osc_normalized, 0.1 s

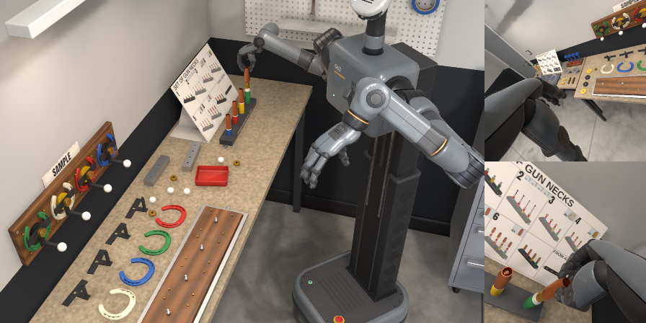R 136 -752 1073, 0 -3 -100, 61 -79 2, 14, tips 16 30 123, 25 61 125, 6 60 125, -13 42 57. L 472 380 1430, 0 0 -100, -100 0 0, 96, tips 17 13 122, 29 -106 123, 6 -107 125, -18 -107 121. Base. Camera 1111 1257 2318, -33 -71 -63, -90 44 -3

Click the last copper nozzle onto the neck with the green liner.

[-0.001, 0.000, -0.021, 0.000, 0.000, 0.000, 1.00, 0.000, 0.000, 0.000, 0.000, 0.000, 0.000, 0.000, 0.000, 0.000, 0.000, 0.000, 0.000, 0.000, 0.000, 0.000, 0.000, 0.000, 0.000, -1.00, 0.000, 0.000, 0.000, 0.000, 0.000, 0.000, 0.000, 0.000, 0.000, 0.000, 0.000, 0.000, 0.000, 0.000, 0.000]
